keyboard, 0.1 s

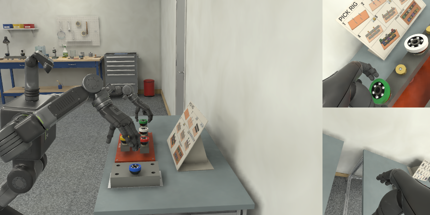R -136 385 953, 0 100 0, 92 0 -40, 96, tips 15 -12 123, 21 106 124, 4 106 125, -13 107 122, -28 104 102. L -122 586 1844, 0 100 0, -97 1 26, 66, tips 15 -6 124, 23 -87 125, 6 -87 126, -10 -41 66, -21 -39 59. Base. Camera 706, 0 26 97, 100 1 0

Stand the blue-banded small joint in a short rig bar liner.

L> r13 s6 z8 little 0 0 1
